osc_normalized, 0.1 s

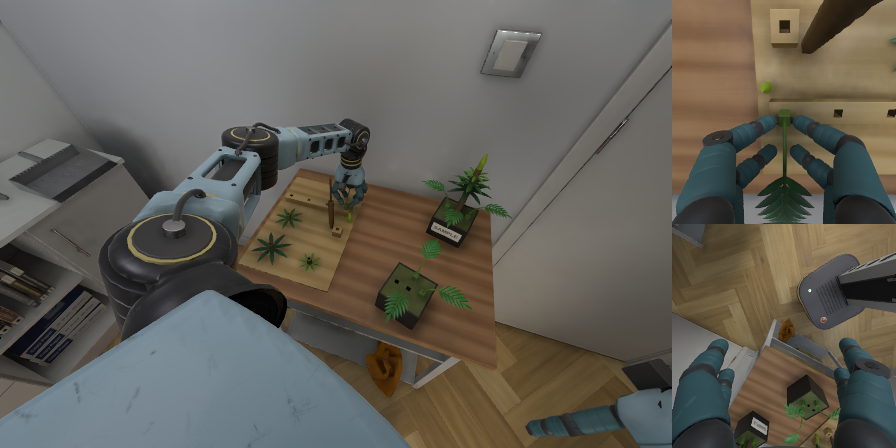R 339 -137 249, 0 0 -100, -87 50 0, 112, tips 19 -66 131, 19 66 131, -19 66 131, -19 -66 131. L 527 479 56, -3 -2 -100, -49 87 0, 16, tips 18 17 130, 19 -15 130, -19 -15 130, -19 15 130. Base. Head 49 50. Camera 105 59 637, 42 49 -76, 75 -66 0

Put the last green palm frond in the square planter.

[0.000, 0.000, 0.000, 0.000, 0.000, 0.000, -1.00, 0.000, 0.000, 0.000, 0.000, 0.000, 0.000, 0.000, 0.000, 0.000, 0.000, 0.000, 0.000, 0.001, 0.000, -0.009, -0.003, -0.003, 0.004, 0.77, 0.000, 0.000, 0.000, 0.000, 0.009, 0.001, 0.000, 0.008, 0.000, 0.000, -0.012, -0.001, 0.000, 0.000, 0.000, 0.000, 0.000]
